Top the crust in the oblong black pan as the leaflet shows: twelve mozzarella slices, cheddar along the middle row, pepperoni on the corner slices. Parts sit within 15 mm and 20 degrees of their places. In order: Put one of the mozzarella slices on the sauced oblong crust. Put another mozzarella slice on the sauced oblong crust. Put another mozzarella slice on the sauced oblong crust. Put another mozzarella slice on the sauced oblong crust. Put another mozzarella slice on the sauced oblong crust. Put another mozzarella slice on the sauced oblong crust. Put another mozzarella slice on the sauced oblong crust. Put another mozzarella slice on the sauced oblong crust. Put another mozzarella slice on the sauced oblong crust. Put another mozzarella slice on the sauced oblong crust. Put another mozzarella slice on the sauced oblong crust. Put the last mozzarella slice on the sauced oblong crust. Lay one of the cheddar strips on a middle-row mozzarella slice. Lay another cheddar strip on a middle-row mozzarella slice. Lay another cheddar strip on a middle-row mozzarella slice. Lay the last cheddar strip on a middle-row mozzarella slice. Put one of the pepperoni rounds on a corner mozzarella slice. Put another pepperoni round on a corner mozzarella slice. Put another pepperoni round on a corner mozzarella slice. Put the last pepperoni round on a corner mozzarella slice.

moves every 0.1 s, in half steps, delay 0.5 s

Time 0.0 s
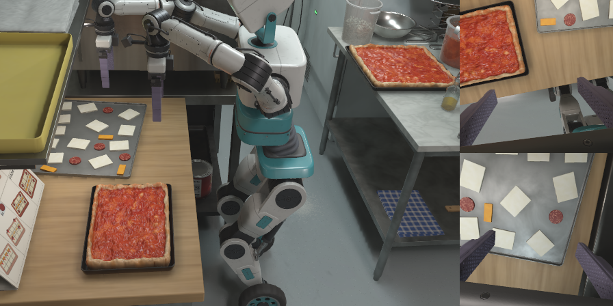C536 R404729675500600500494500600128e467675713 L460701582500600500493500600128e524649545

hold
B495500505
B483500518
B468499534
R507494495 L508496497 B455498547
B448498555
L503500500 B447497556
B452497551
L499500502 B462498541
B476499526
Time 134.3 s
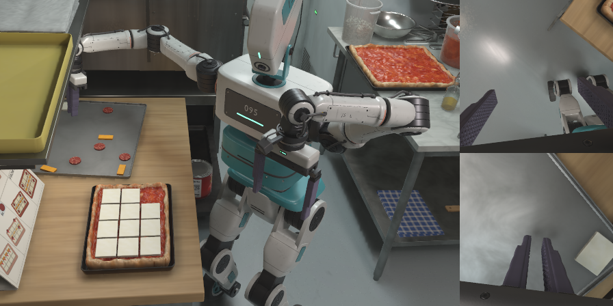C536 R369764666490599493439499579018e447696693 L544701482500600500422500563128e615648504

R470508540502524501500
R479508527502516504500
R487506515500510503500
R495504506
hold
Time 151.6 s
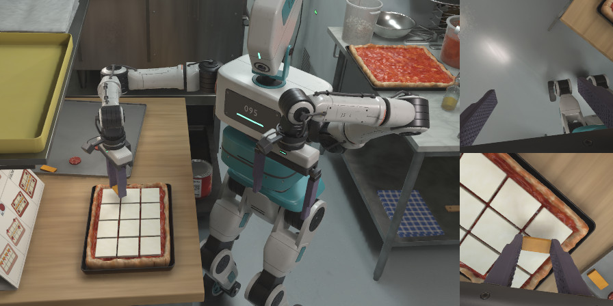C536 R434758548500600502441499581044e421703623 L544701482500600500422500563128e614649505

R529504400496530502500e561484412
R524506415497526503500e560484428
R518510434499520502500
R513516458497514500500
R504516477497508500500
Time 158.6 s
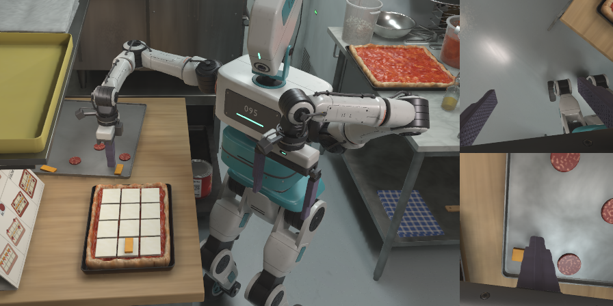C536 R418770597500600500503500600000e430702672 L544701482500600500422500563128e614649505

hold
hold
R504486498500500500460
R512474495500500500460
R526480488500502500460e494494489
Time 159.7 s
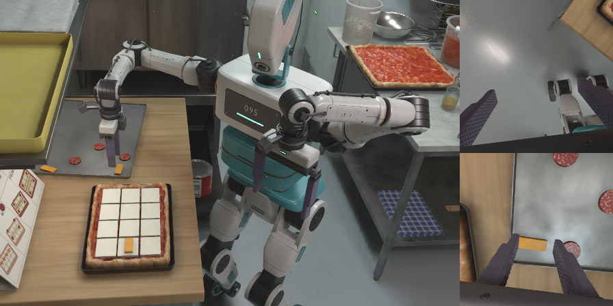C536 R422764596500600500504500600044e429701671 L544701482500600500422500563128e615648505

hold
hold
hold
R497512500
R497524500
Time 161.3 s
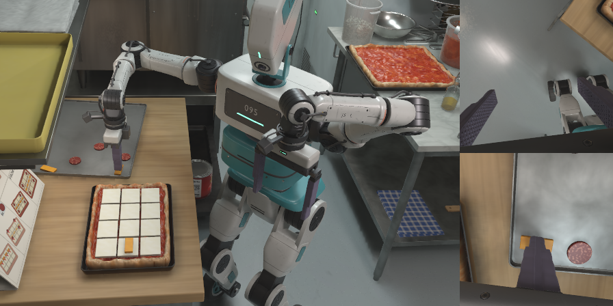C536 R424772595500600500504500600000e429702670 L544701482500600500422500563128e615648504

R491502511
R492504509
R493502505
R495498503
R499492502500498500540
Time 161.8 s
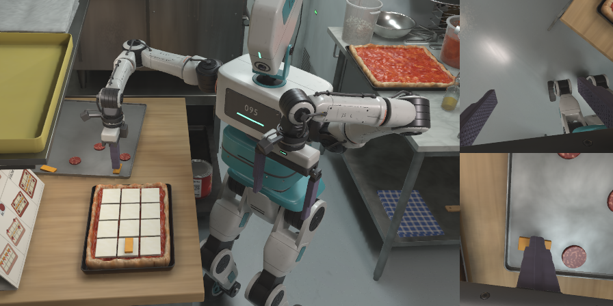C536 R422772597500600500504500600000e430702671 L544701482500600500422500563128e615648504

R501482498500498500540
R503476497500500500540
R503484497500500500540
R501496498500500500528
hold
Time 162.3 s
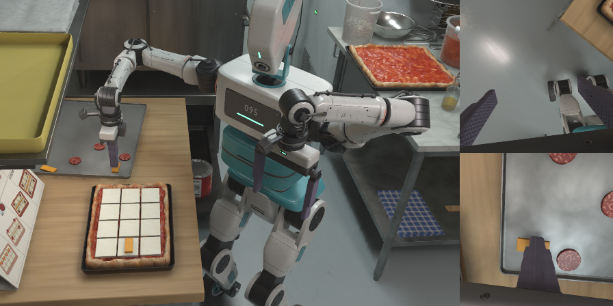C536 R420771598500600500504500600000e430701673 L544701482500600500422500563128e615648504

hold
R498512496
R497522495500500500497
R497524495
R500518497
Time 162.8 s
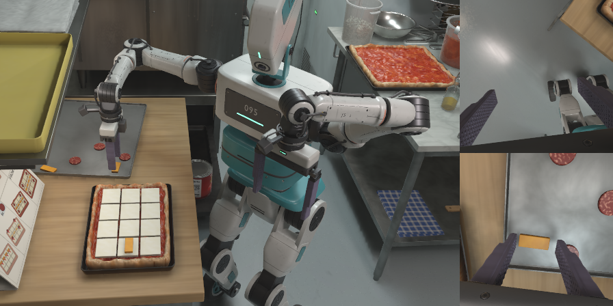C536 R421768598500600500503500600062e430701673 L544701482500600500422500563128e615648504

R500512500
R500506500500500500497
hold
R500502500500500500497
hold
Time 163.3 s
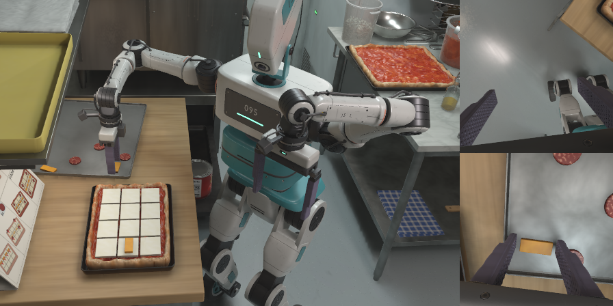C536 R420772597500600500503500600062e430702672 L544701482500600500422500563128e615648504

R502500501500500500497
hold
R500500500
R500500500500500500497
hold
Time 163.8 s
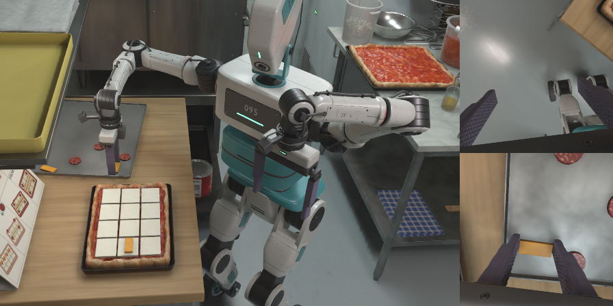C536 R420773597500600500503500600053e430702671 L544701482500600500422500563128e615648504

hold
R500500500500500500497
hold
hold
hold
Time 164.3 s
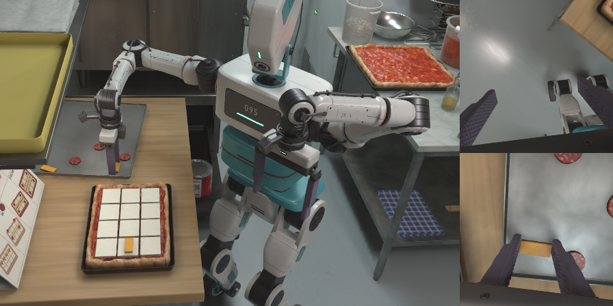C536 R420773597500600500503500600048e430702672 L544701482500600500422500563128e615648504

R500500500500500500497
R500500500500500500496
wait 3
R500486500
R500468497
R503450487500498500500
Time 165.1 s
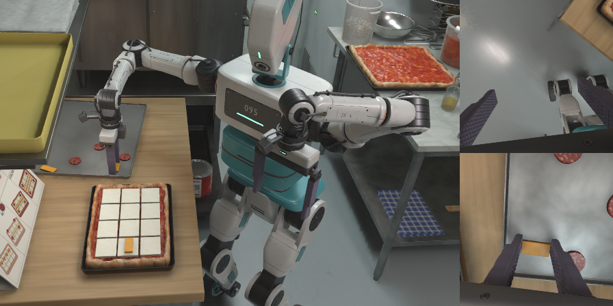C536 R420773597500600500503500600044e430702672 L544701482500600500422500563128e615648504

R508440473500496500500
R517448444500496500500
R525464416500496500500
R530482402502494501500
R531496397500494500500e474504390
R531500397500494500500
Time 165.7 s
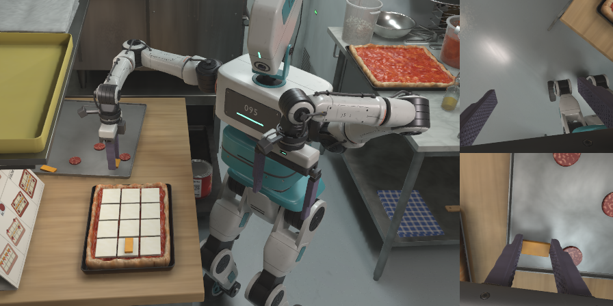C536 R421767596500600500503500600043e429702671 L544701482500600500422500563128e615648504

R533500399
R533502399497496500500
R531500397497494500500
R531500397499494502500
R533500396499494502500e523492398
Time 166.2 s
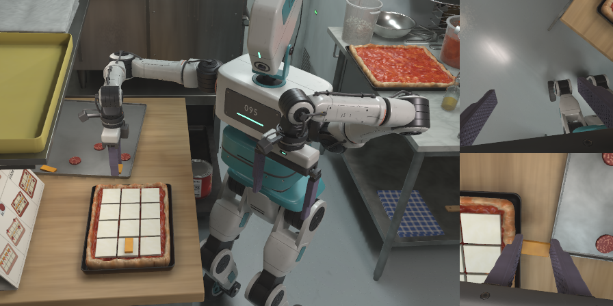C536 R427758574500600500498500600043e421703647 L544701482500600500422500563128e615648505

R533502396497494500500
R530502399497494500500
R525508416
R520512435497496500500
R510514458
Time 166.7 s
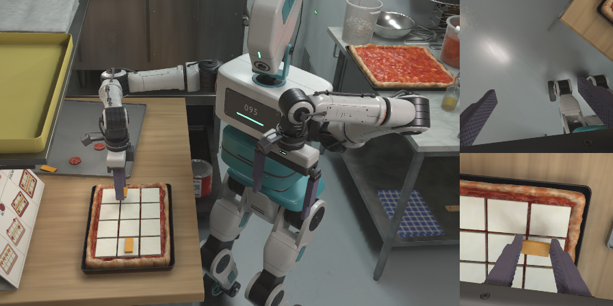C536 R436758545500600501493499600043e422705617 L544701482500600500422500563128e615648504

R503514479
R501510493
hold
R500500500
hold
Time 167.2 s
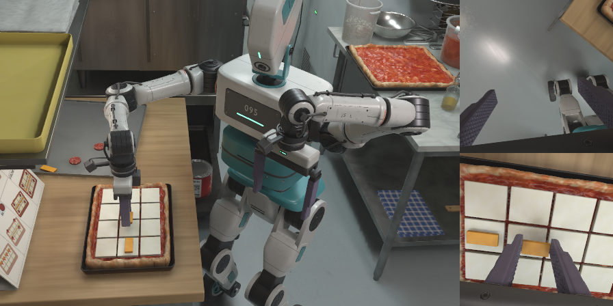C536 R444760521500600501488499599043e431704594 L544701482500600500422500563128e615648505

hold
R500506500
R500512500500498500514
R500512500
R500508500
R500504500
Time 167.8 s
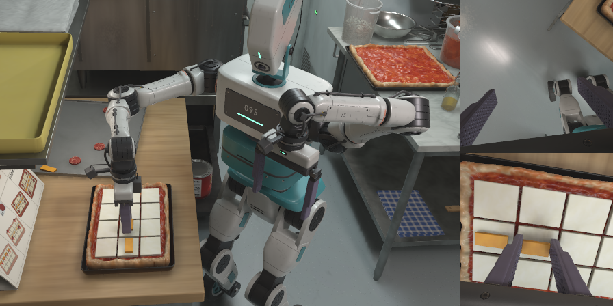C536 R445762518500600500488500599043e433704592 L544701482500600500422500563128e615648504

hold
hold
R500484500
R499470504
R489470528500492503500
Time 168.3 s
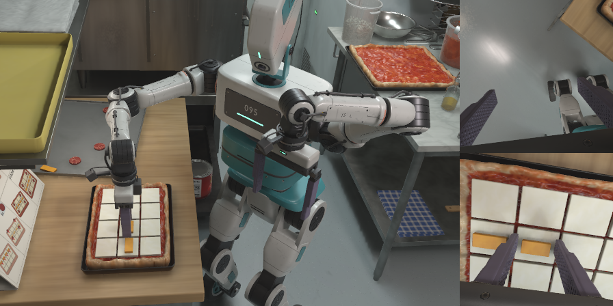C536 R445764518500600500487500599057e433706592 L544701482500600500422500563128e615648504

R477480557500482506460
R464490578499476504460e460492576
R455496588499472504460
R448500593499470507500
R444502592499470507462
R439500588499470507500
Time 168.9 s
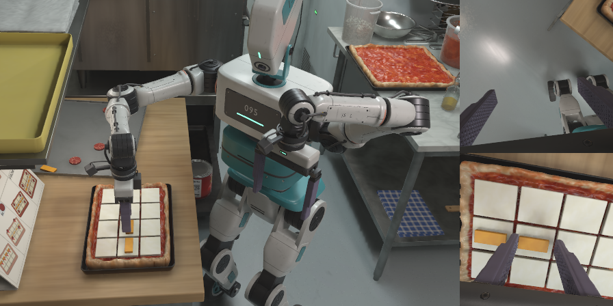C536 R444760521499600500485500599057e431704594 L544701482500600500422500563128e615648504

R435500584500470506500
R430500580499470504500
R427500574498470506500e502494595
R423502570498470506500e507488589
R419500565496472505500
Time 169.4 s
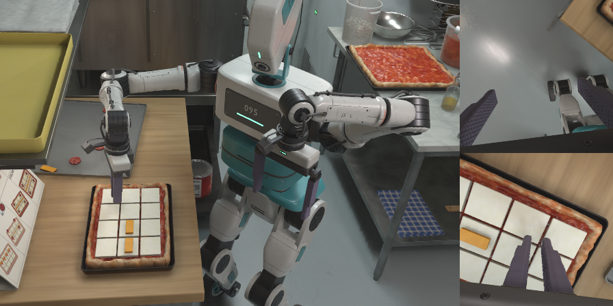C536 R431758544493600496459501591017e421703620 L544701482500600500422500563128e615648504

R415500561496472505500
R410500557495470506500
R408504550495470506500
R407508546495470506500
R405516539495470506500
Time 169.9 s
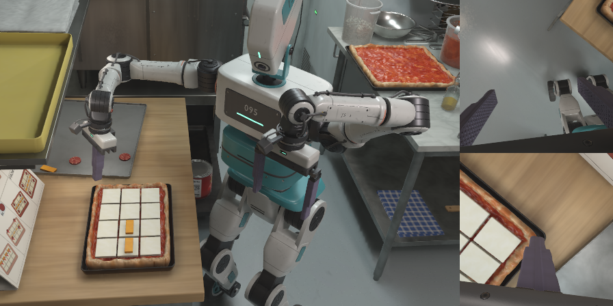C536 R412758566489599491435500576000e421702646 L544701482500600500422500563128e615648504

R409526535495472506500
R424528526495476503500
R439522518497480503500
R460516510497486503500
R478512504497492503500
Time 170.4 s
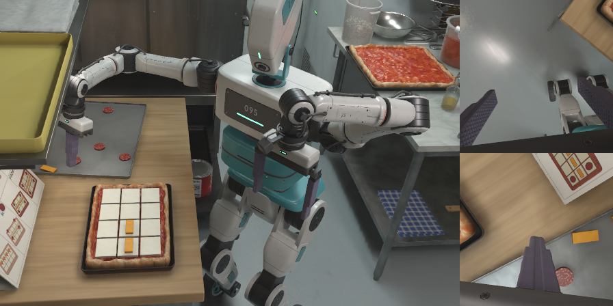C536 R387759581489598482416501555000e425702661 L544701482500600500422500563128e615649505

R490506502
hold
hold
hold
R500508503515500495500
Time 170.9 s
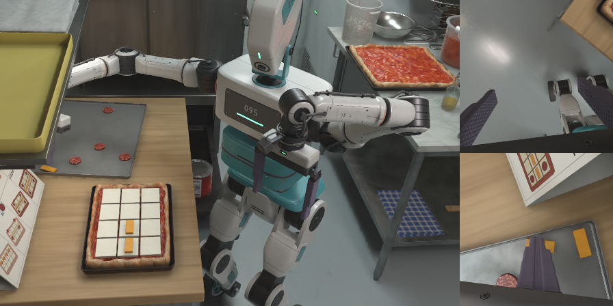C536 R368765588492597476407501536000e424704659 L544701482500600500422500563128e615649505

R500516506528500490500e480494435
R500518506533498489500e482498423
R502516507530498489500e488500429
R503518505519500493500
R499512502
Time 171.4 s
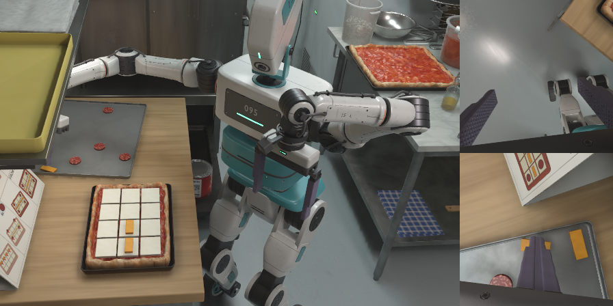C536 R367766588491597477406500535000e424704659 L544701482500600500422500563128e615649505

R499510502
R500508500
R500504503
R498504506
R498502511
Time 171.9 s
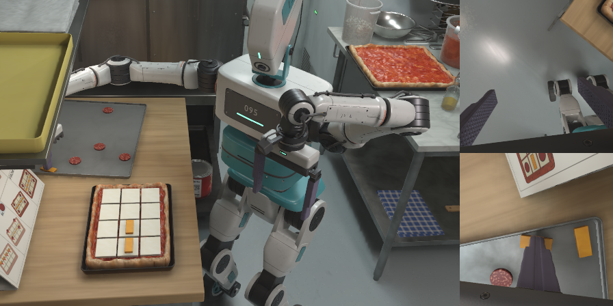C536 R367771589500600500406500534000e421704643 L544702482500600500422500563128e615648505

R497502516
R495504514
R495504514
R497504513
R496502510
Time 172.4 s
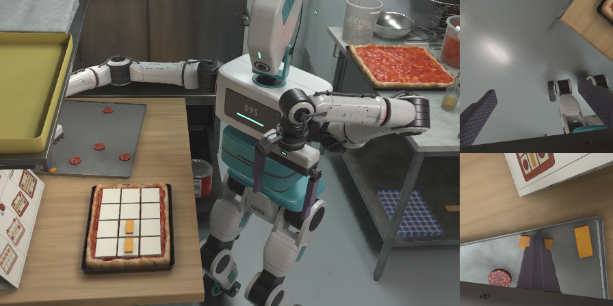C536 R367771590500600500406500534000e421704643 L544701482500600500422500563128e615648505

R498496506
R499490502502500501540
R501482493500500500540
R503478487500500500540
R502484489500500500540
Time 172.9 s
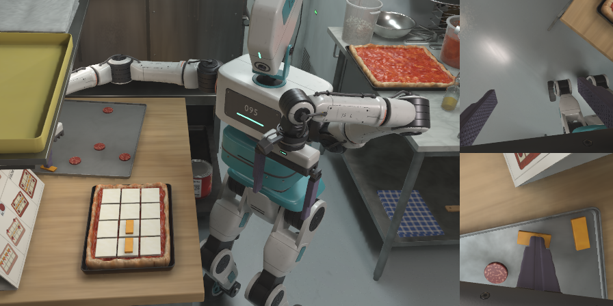C536 R366771594500600500406500534000e421704645 L544701482500600500422500563128e615648504

R501494496500500500533
hold
hold
hold
R500514500
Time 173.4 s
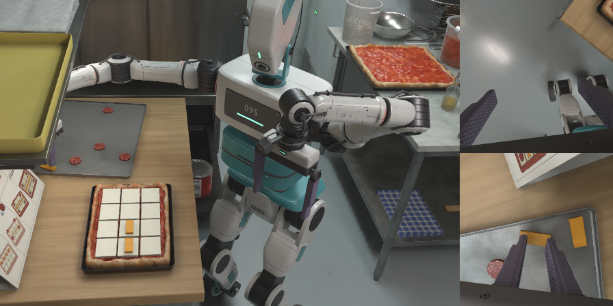C536 R366768593500600500406500534041e421703645 L544701482500600500422500563128e615648505

R503524500500498500497
R501524498
R500518500
R500512500
R500506500500500500497
hold
